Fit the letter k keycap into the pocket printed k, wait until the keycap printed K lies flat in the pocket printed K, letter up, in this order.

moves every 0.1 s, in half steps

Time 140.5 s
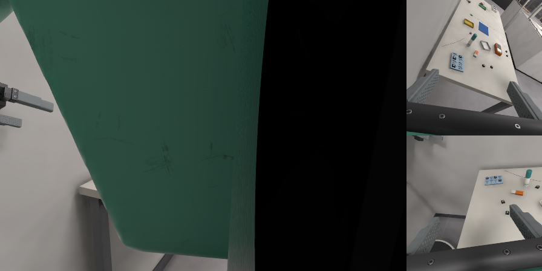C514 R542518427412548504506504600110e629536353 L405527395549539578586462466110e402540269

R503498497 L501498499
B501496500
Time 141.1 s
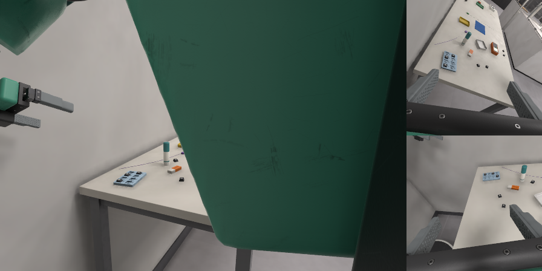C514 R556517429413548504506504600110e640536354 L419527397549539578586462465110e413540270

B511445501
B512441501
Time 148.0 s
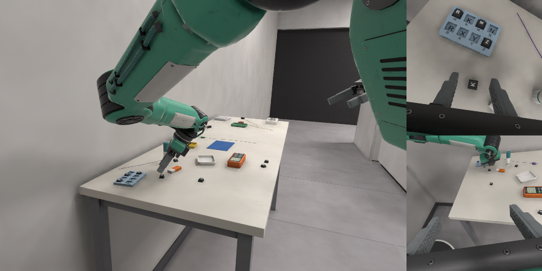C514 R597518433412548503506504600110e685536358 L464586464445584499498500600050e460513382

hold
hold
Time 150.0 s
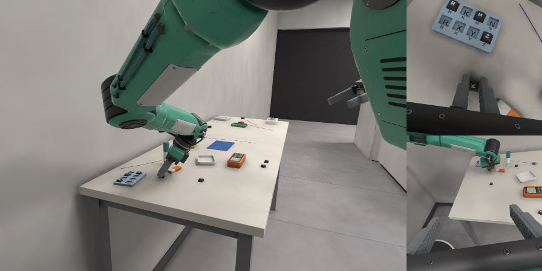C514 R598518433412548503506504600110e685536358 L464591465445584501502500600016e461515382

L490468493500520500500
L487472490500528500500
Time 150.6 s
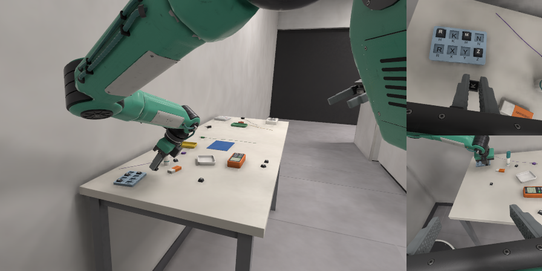C514 R597518433412548503506504600110e685536358 L458583462448583519535500594016e447508372

L480488486501536499500
L479490487501536499500
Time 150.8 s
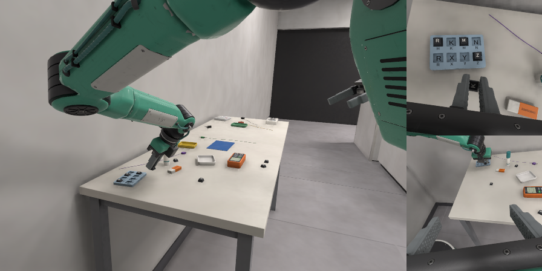C514 R597518433412548503506504600110e685536358 L456583461451584524544500590016e442506368

L479492487500536500500
L480492489500536500500
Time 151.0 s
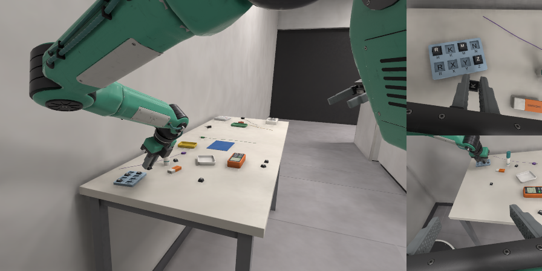C514 R597518433412548503506504600110e685536358 L453582460456584532559500581016e438503364

L482492487500536500500
L482494487500538500500
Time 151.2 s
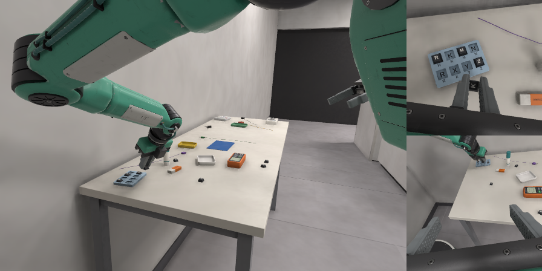C514 R597518433412548503506504600110e685536359 L451581458460584538569500572016e434500360

L482494487500538500500
L482496487500536500500
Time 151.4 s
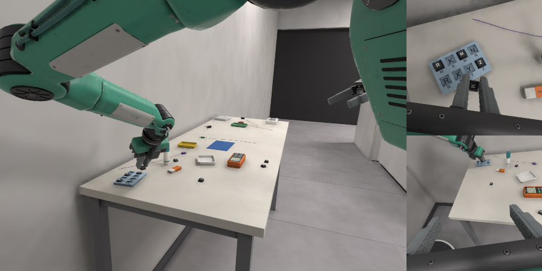C514 R597518433412548503506504600110e685536359 L449581457466584543579500561016e431498356

L480496486500536500500
L483496486500536500500
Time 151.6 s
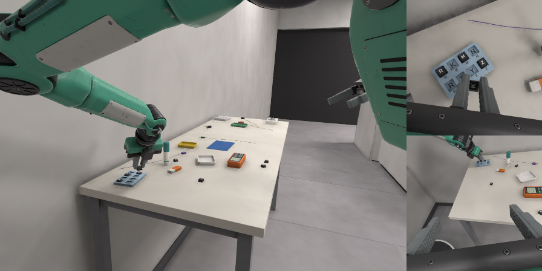C514 R597518433412548503506504600110e685536359 L447581456472584547587501550016e428495352

L483496486501536499500
L482498484500536500500
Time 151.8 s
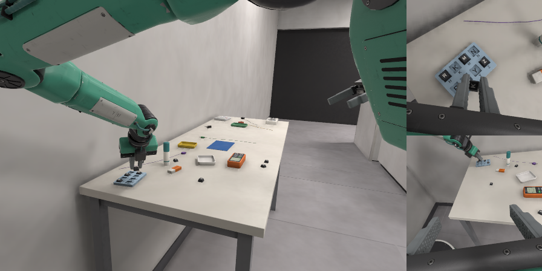C514 R597518433412548503506504600110e685536359 L445581455478584550591500540016e426492349

L482498484500536500500
L482500484499538499500
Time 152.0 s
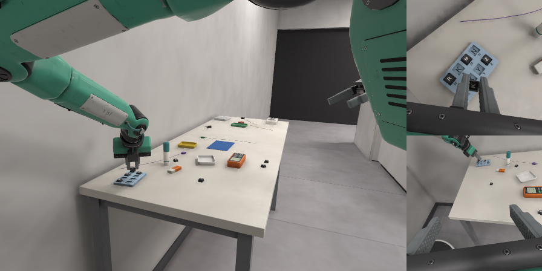C514 R597518433412548503506504600110e685536358 L443581453487584553597500524015e424490346

L480500483499538499500
L479498484500536500500
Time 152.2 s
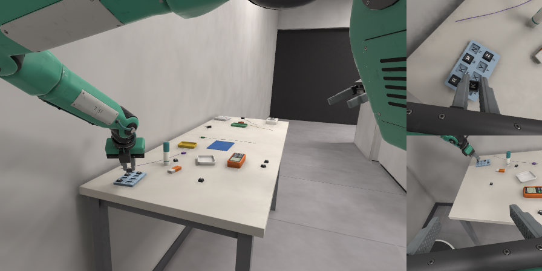C514 R597518433412548503506504600110e685536358 L440581451495584554599500510015e423487344

L477500483500536500500
L476502484500534500500
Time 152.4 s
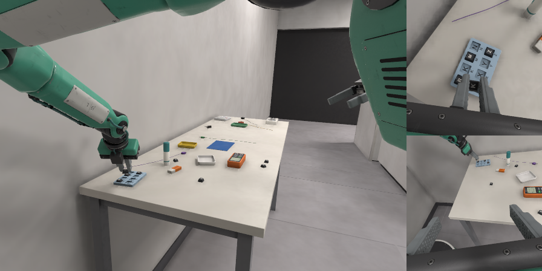C514 R597518433412548503506504600110e685536358 L437582450502584554600500497015e422485342

L479504487500530500500e499492501
L483504492500526500500
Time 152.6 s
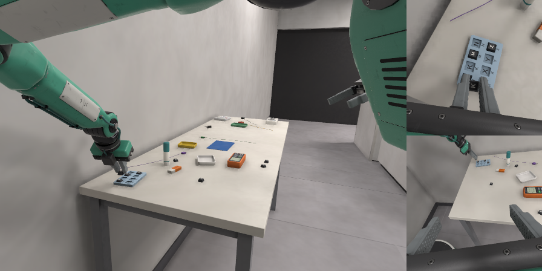C514 R597518433412548503506504600110e685536359 L435582448508584554599500485015e422484341

L487504504500516500500
L492508508500508500500
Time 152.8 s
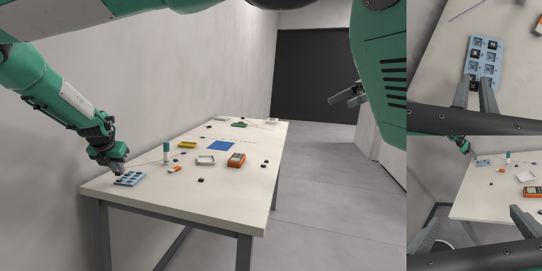C514 R597518433412548503506504600110e685536359 L433583449512584553598500479015e422485342

L499504507
hold
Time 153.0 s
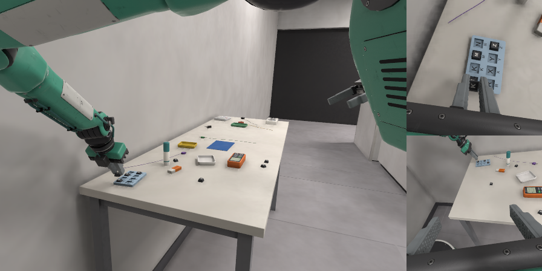C514 R597518433412548503506504600110e685536359 L432584450512584553597500478015e423486343

hold
hold
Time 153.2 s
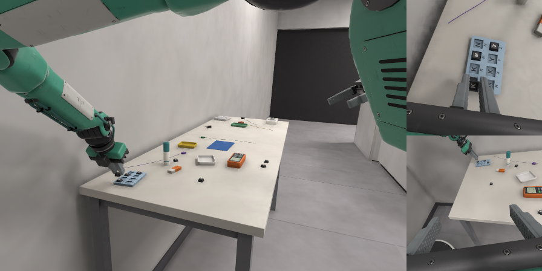C514 R597518433412548503506504600110e685536359 L432584450512584553597500478015e423486343

L504500513
L507504527
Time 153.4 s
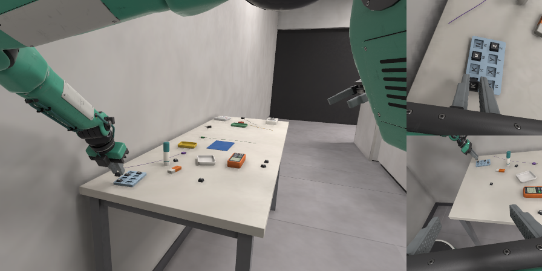C514 R597518433412548503506504600110e685536359 L432584451512584553597500478015e423487344

L511510534
L510514533
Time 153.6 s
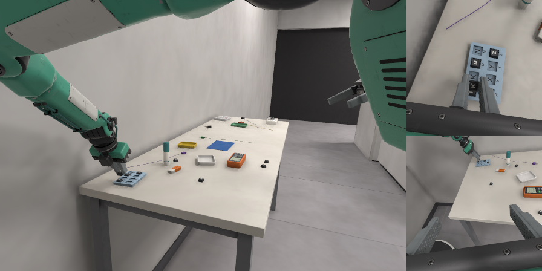C514 R597518433412548503506504600110e685536359 L433585454512584553597500478015e425489347

L506516520
L503514506
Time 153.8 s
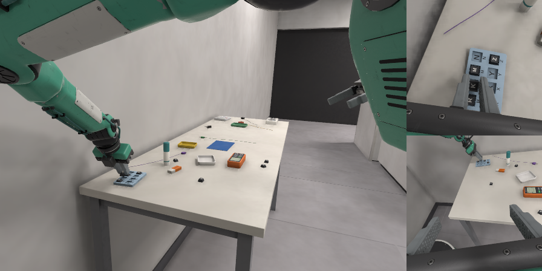C514 R597518433412548503506504600110e685536359 L434588458512584553597500478015e426491349

hold
hold
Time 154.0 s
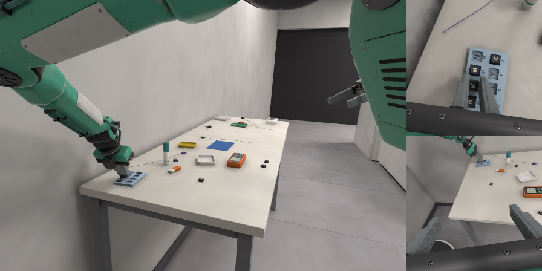C514 R597518433412548503506504600110e685536359 L434589458512584553597500478015e427492350

L500496497500502500500
hold
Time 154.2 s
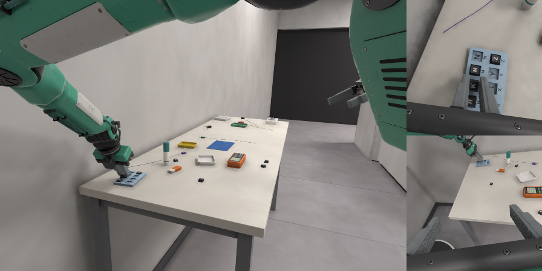C514 R597518433412548503506504600110e685536359 L434589458512584553597500477015e427492350

hold
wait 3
L503498500
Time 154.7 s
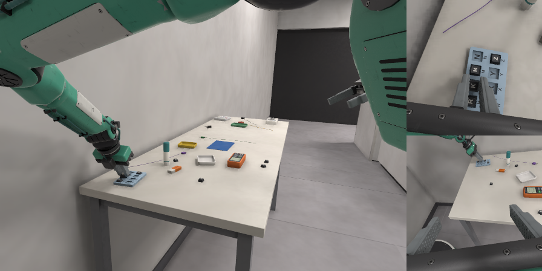C514 R597518433412548503506504600110e685536359 L434589458513584553597500477015e427492350

L503500500
L503500500
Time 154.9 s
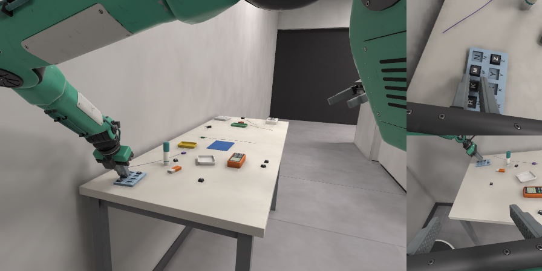C514 R597518433412548503506504600110e685536359 L434589458513584553597500477015e427493350

L503502497
L503502497
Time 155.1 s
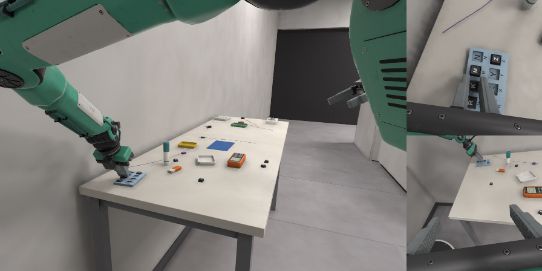C514 R597518433412548503506504600110e685536359 L434590458513584553597500477015e427493350

L503502497
L501502499
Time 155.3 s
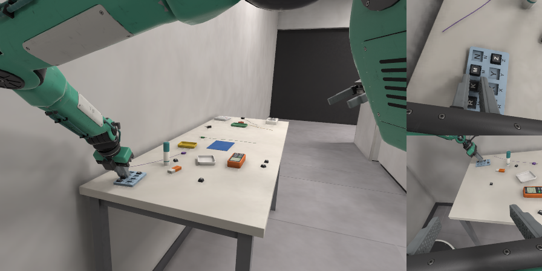C514 R597518433412548503506504600110e685536359 L434590458513584553597500477015e427493350

hold
hold
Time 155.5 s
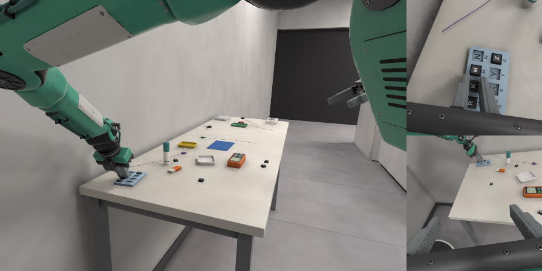C514 R597518433412548503506504600110e685536359 L434591458513584553597500477015e427493351

L503498497
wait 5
L501498499500500500515
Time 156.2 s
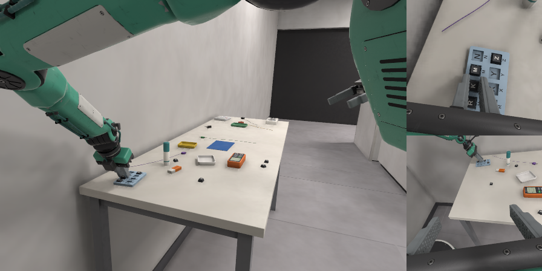C514 R597518433412548503506504600110e685536359 L434591458513584553597500477015e427493351

L501498499500500500503
L501496499
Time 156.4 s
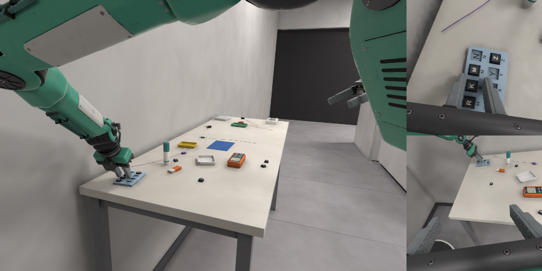C514 R598518433412548503506504600110e685536359 L434590458513584553597500477029e427493351

L501486496
L501470493
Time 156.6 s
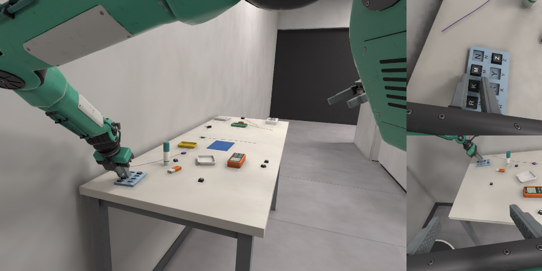C514 R597518433412548503506504600110e685536359 L434590458513584553597500477018e427493350

L499454484
L494442475
